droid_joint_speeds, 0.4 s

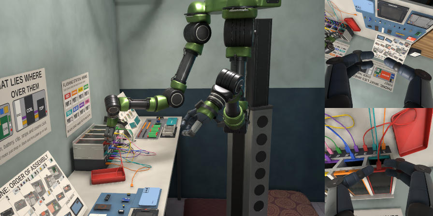R joints -6 18 79 -41 -105 -64, 592 -248 164, 19 -8 -98, 40 92 0, 21, tips 0 -19 130, 12 18 131, -12 20 131. L joints 55 3 131 27 -95 -136, 426 450 395, 56 -47 -68, 41 87 -26, 20, tips 0 19 129, 12 -18 130, -12 -18 131. Torso joints 779. Base. Camera 812 1474 735, -29 -93 -23, -95 30 -3

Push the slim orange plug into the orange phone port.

[-0.32, -0.27, 0.39, -0.05, 0.23, -0.50, 0.84, 0.000, 0.000, 0.000, 0.000, 0.000, 0.000, 0.000, 0.000, 0.000, 0.00, 0.00, 0.00, 0.00, 0.00, 0.00, 0.84, 0.000, 0.000, 0.000, 0.000, 0.000, 0.000, 0.000, 0.000, 0.000, 0.000, 0.000, 0.000, 0.000]
